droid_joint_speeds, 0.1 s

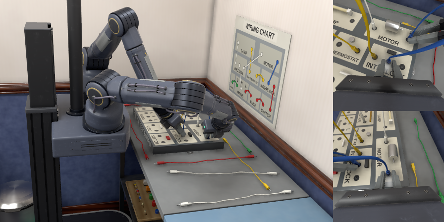R joints 44 67 50 90 -34 46 -81, 509 -129 55, 1 67 -74, 100 0 2, 19. L joints -75 71 -25 107 -61 25 133, 399 -83 54, 58 16 -80, 26 -96 0, 19. Torso joints 533. Base. Camera -104 -1508 750, 27 89 -37, 96 -27 6

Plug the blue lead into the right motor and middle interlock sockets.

[0.02, -0.01, 0.01, -0.01, 0.02, 0.03, -0.01, 0.76, -0.01, -0.02, 0.01, 0.01, 0.01, 0.01, -0.01, 0.77, 0.002, 0.000, 0.000, 0.00]
